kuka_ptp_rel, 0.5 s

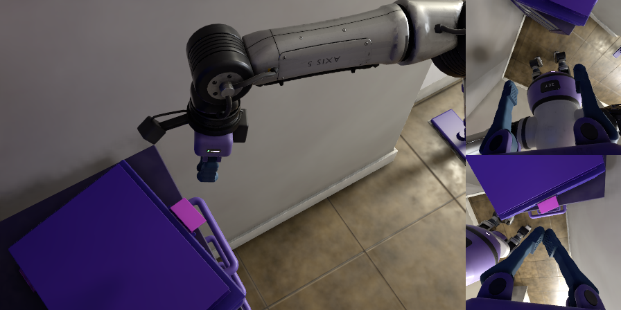R joints -37 132 50 88 -51 82 -170, 514 -309 1162, 13 21 -97, 34 -93 -15, 0. L joints 122 6 -76 80 -59 110 -96, 377 -16 1238, 0 0 -100, 0 -100 0, 100. Torso joints 210. Camera 337 -34 1798, 20 -43 -88, -95 -28 -8

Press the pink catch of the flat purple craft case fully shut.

R: PTP_REL {A1 -9.58, A2 -1.15, A3 6.92, A4 -0.87, A5 -4.43, A6 -3.08, A7 -2.01}
L: PTP_REL {A1 -0.04, A2 0.09, A3 0.00, A4 0.00, A5 -0.02, A6 0.01, A7 -0.07}
